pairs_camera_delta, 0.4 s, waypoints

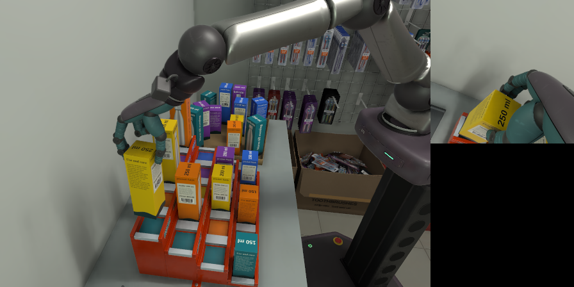R -144 23 570, -5 88 46, -97 -16 20, 47, tips 15 14 124, 23 76 125, 6 76 125, -10 41 57, -22 41 51. Base. Camera 721, 1 -81 -59

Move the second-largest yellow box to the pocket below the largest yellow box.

position x=+61 y=-90 z=-5 rotation rx=-1.1 ry=+21.8 rz=+16.8 grip=-15 thumb thumb_x=+2 thumb_y=+18 thumb_z=-3 index index_x=-1 index_y=-10 index_z=-2 middle middle_x=+0 middle_y=-9 middle_z=-2 ring ring_x=+0 ring_y=+0 ring_z=+0 little little_x=+0 little_y=+0 little_z=+0 | base forward=+0 left=+0 turn_left=+0.0
